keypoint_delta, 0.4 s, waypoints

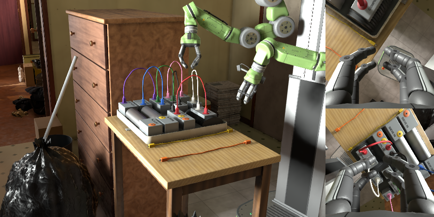R 127 335 1668, -4 95 -31, -99 0 14, 14, tips 18 -15 146, 18 15 147, -18 15 147, -18 -15 147. L 375 472 1584, -29 94 17, 52 1 85, 16, tips 19 16 146, 18 -16 147, -18 -16 146, -18 16 146. Base. Camera 636, 0 31 95, 100 0 0

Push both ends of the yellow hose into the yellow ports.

R503499497504499500495499501t500499500i500501500m500500501r500500501 L503500497501499505497499497t500500500i500500499m500500500r500500500 B504476525
